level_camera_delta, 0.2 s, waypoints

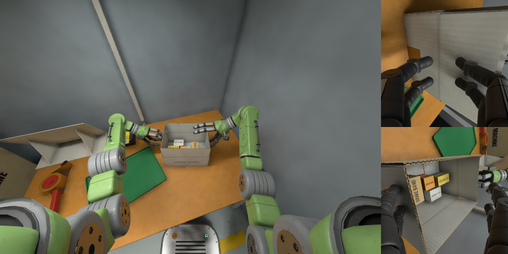R 75 565 432, -77 64 -4, -64 -77 5, 126, tips 19 -75 147, 18 74 147, -18 74 147, -18 -74 147. L -196 657 479, 77 64 0, 64 -77 0, 33, tips 18 24 147, 18 -25 147, -18 -26 147, -18 26 147. Base. Head 0 48. Camera 812, 0 74 67, 100 0 0

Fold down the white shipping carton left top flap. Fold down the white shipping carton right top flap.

R487501499500500496500t500500500i500500500m500500500r500501500 L512494500501500504490t500494500i500505500m500506500r500495500 B500500500
